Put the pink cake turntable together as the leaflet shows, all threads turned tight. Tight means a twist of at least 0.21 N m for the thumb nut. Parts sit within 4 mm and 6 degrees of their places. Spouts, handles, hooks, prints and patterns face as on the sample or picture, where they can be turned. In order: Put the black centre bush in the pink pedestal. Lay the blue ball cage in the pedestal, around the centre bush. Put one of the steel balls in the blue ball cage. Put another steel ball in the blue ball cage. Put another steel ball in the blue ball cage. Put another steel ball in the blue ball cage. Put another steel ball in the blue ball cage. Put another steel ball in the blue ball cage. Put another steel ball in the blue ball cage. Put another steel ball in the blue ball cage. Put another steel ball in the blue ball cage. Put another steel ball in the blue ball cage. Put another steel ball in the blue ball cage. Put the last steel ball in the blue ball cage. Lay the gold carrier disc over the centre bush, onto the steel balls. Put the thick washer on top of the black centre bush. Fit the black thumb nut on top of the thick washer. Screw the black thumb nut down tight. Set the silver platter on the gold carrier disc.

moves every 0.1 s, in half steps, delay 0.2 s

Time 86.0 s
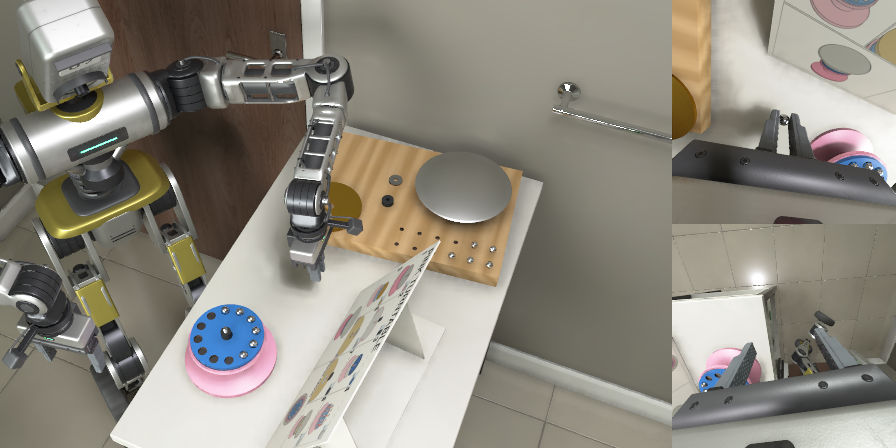C550 R390786411500600500403500524082e320718425 L487802467507600497472499404014e498739537

L398488457503488507500
L399488456503490507500e467486425
L399490456501492506500e462486426
L404494459499492504500e458492428
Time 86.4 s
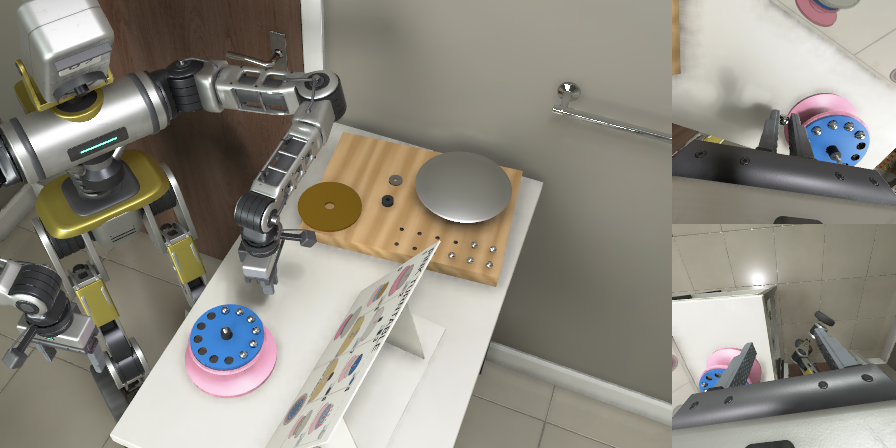C550 R390785411500600500403500524082e320718425 L467799458504600499480499402014e494738525

L413500463500494503500e459500437
L441508473500496503500e470502456
L468516487
L488512496
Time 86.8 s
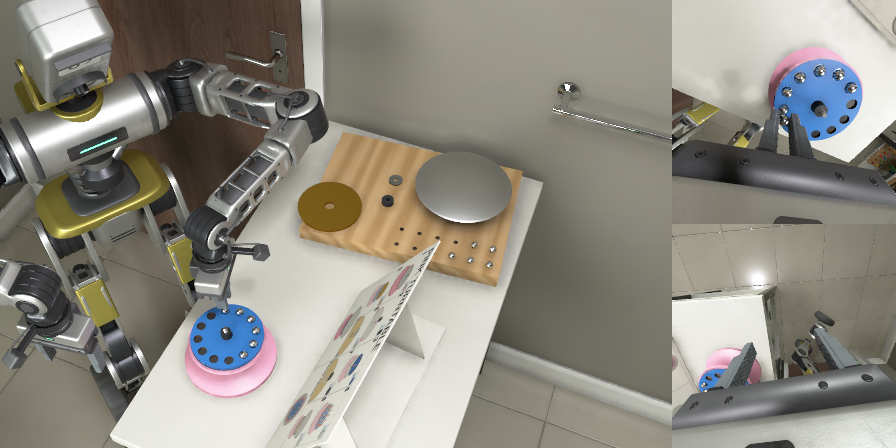C550 R390786411500600500403500524082e320718425 L445798449501600500486500401014e484736507

hold
hold
hold
hold
L501510498
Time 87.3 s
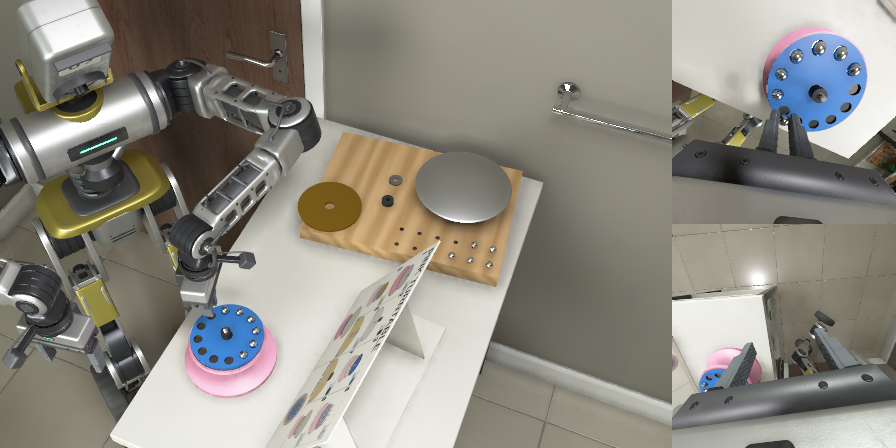C550 R390786411500600500403500524082e320718425 L442800448500600500487500401014e483737506

L501520498
L500524500
L500520500
L500514500
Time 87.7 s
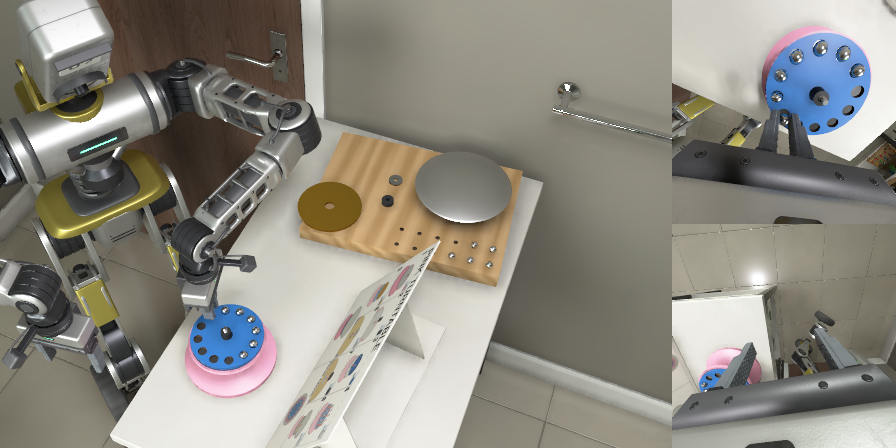C550 R390786411500600500403500524082e320718425 L442803447500600500487500401014e483738506

L500508500500498500510
L500504500500498500508
L500502500500500500500
hold
